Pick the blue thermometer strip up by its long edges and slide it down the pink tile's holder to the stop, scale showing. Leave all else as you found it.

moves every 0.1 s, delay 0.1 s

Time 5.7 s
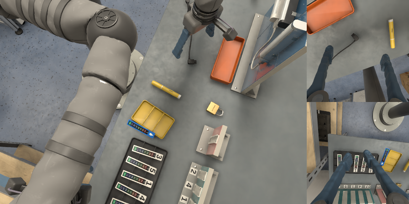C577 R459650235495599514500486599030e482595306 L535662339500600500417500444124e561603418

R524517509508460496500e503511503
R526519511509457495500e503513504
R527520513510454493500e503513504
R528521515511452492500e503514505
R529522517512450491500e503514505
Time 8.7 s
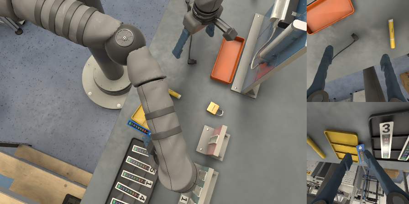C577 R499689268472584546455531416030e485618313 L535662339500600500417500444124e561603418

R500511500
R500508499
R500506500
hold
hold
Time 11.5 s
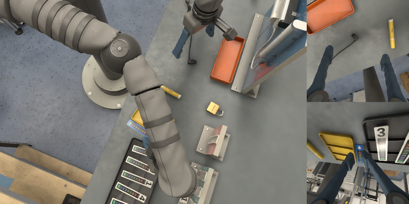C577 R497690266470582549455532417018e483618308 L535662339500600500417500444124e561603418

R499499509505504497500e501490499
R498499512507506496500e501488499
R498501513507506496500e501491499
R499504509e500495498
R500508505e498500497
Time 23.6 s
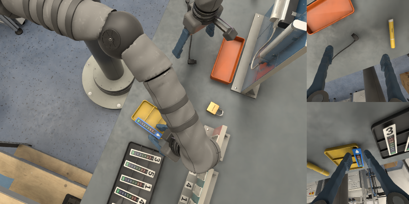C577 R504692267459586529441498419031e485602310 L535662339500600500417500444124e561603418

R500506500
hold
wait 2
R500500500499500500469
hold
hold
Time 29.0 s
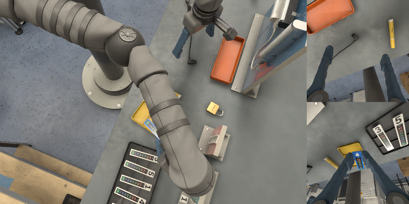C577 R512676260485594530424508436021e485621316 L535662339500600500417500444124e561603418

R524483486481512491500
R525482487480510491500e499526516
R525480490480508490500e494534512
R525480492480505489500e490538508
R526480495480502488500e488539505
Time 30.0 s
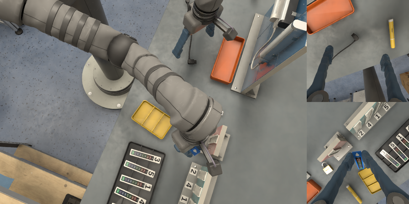C577 R533658253519594472416500445021e477648322 L535662339500600500417500444124e561603418

R521479506485488487500e477529486
R519480507486486486500e479525490
R517481506487485486500e480524492
R516482507487484487500e482521496
R515483507488483487500e486519503
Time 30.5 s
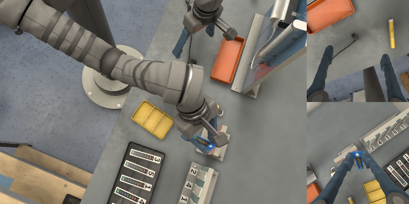C577 R542649255543580458429501430021e469659318 L535662339500600500417500444124e561603418

R514484508489482487500e489518509
R513485508490482486500
R512487508491482486500
R511490507492482486500
R509492506493482486500
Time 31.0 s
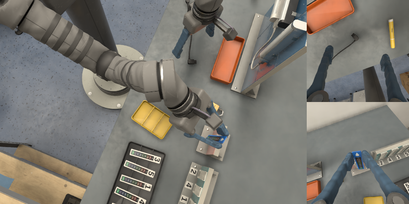C577 R548643259567563462450501413021e464666322 L535662339500600500417500444124e561603418

R508494505494485488500
R507497504496488490500
R506502503497493494500
R503508501
R501509500
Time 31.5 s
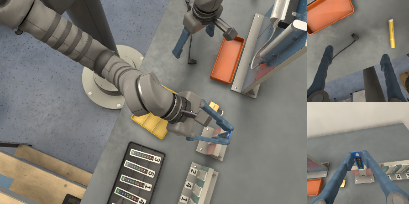C577 R551642261582550472467501406021e462670325 L535662339500600500417500444124e561603418

R500507500500500499500
R500505500
hold
hold
hold
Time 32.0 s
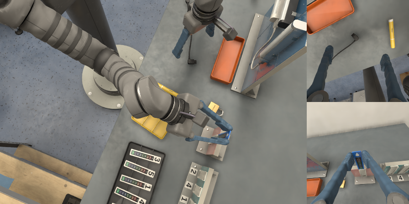C577 R551644261583549472467501406021e461671327 L535662339500600500417500444124e561603418

R500503499500499501500
R500507498
R500508498
R500507499
R500505500
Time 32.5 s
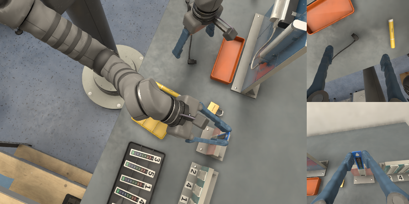C577 R551646260582550473468501405021e461671327 L535662339500600500417500444124e561603418

R500504500
R500504500
R500504500
hold
hold
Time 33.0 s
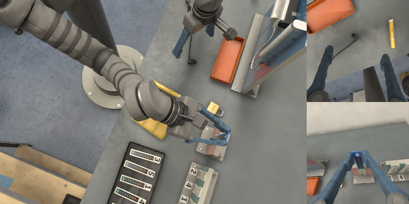C577 R551648260582550473468501405021e460672328 L535662339500600500417500444124e561603418

hold
R500508500
R500516500
R500525500e488511504
R500528500e483514501
R500529500e483514502
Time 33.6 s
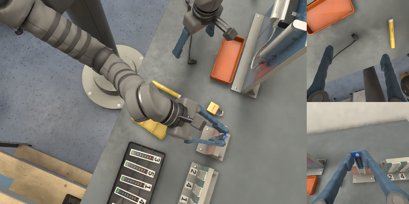C577 R551654260582550473468501405021e457675329 L535662339500600500417500444124e561603418

R500528500
R500524501
R500519500
R500513500
R500509500e495503500
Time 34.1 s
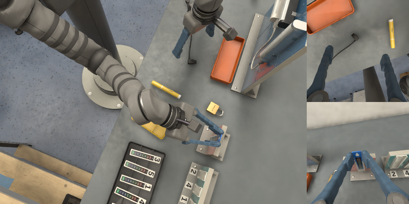C577 R551664260582550473468501405021e453679332 L535662339500600500417500444124e561603418

R500505500
hold
hold
R500501500500499500529
hold
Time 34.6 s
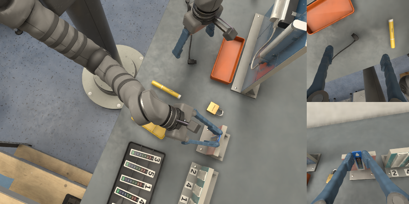C577 R551666260582549473468500405021e452679332 L535662339500600500417500444124e561603418

hold
hold
R500500500
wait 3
R490496504500500500540
R479491509500500500540
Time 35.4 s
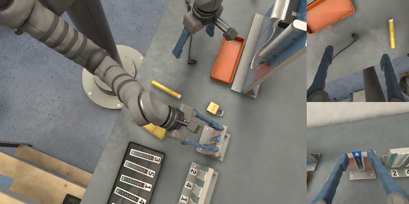C577 R551666260583549473469501405050e452680331 L535662339500600500417500444124e561603418

R465481514500500500540
R458471517500500500540
R460467516500500500540
R468469514500500500536
R480480509
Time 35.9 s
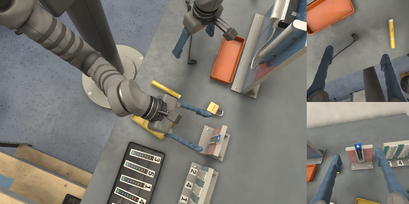C577 R536656266583549472468500405090e444684329 L535662339500600500417500444124e561603418

hold
R497496501
hold
hold
hold
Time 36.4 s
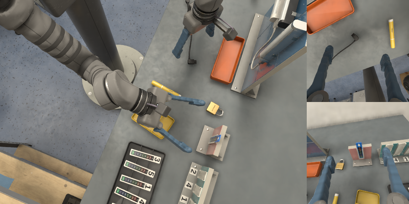C577 R533652268583549473468500405124e444684327 L535662339500600500417500444124e561603418

hold
hold
hold
hold
hold
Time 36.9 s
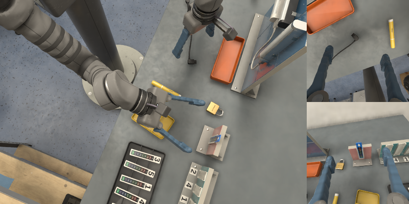C577 R533652268583549473468500405124e444684327 L535662339500600500417500444124e561603418

hold
hold
hold
hold
hold
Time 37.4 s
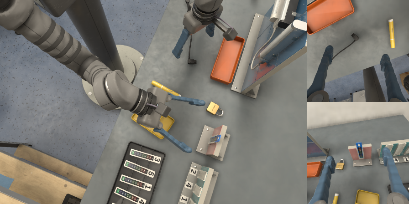C577 R533652268583549473468500405124e444684327 L535662339500600500417500444124e561603418

done
